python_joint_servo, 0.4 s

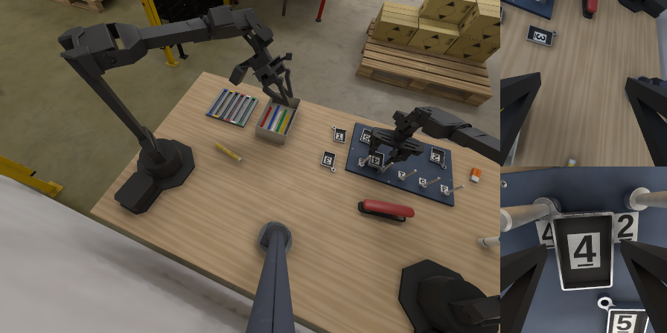R joints 34 25 89 3 70 31, 417 -216 848, -9 -1 -100, -5 100 0, 57. L joints 34 -1 97 47 73 130, 312 132 1061, -20 -71 -68, -91 -12 39, 66. Camera -103 29 1449, 41 21 -89, 46 -89 0
right.servo_j([0.597, 0.437, 1.558, 0.047, 1.226, 0.533])
right.gripper.move(0.057)
left.servo_j([0.585, -0.023, 1.693, 0.821, 1.278, 2.273])
left.gripper.move(0.066)

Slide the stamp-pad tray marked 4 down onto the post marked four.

right.servo_j([0.597, 0.352, 1.474, 0.044, 1.360, 0.541])
